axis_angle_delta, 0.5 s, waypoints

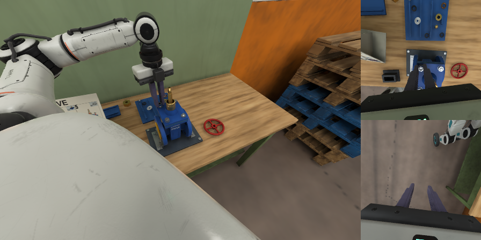R 382 -587 1128, 0 0 -100, 40 92 0, 45. L 375 376 993, 0 1 -100, 97 -25 0, 16. Base. Head 40 49. Camera 130 51 1331, 50 42 -75, 64 -76 0

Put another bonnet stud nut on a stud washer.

right position: 0.0 0.0 0.0; rotation: 0.69 0.14 0.70 0.6
left position: 0.3 -0.3 0.0; rotation: 0.00 0.01 -1.00 60.8; gripper: 1.1
head: -0.6 0.0
